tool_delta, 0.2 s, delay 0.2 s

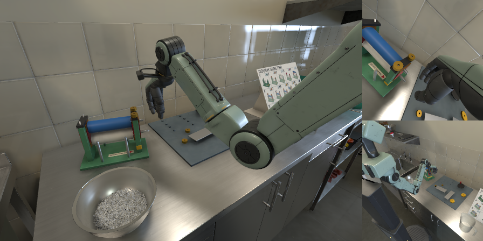R -98 279 639, 4 100 -1, -49 3 87, 38, tips 19 28 149, 27 84 150, 6 84 149, -16 85 146. Base. Camera 448, -1 45 89, 100 2 0

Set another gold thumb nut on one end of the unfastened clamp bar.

R432481577498501486499t500500500i500501500m500501500r500500500 B500500500
